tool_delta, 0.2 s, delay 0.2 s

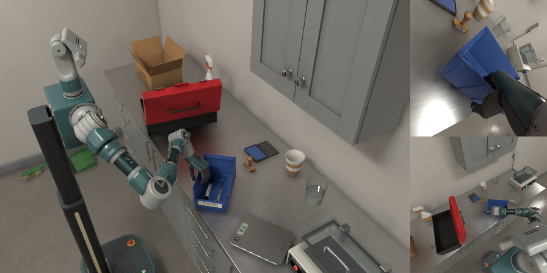R -74 1204 1179, -15 97 -20, 97 10 -23, 24, tips 15 27 124, 21 66 125, 4 66 125, -12 66 122, -28 67 109. Camera 2180, -2 63 78, 100 4 0

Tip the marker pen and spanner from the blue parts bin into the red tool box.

R505502523500500500478t502519494i500491497m500494498r500497500l500498500
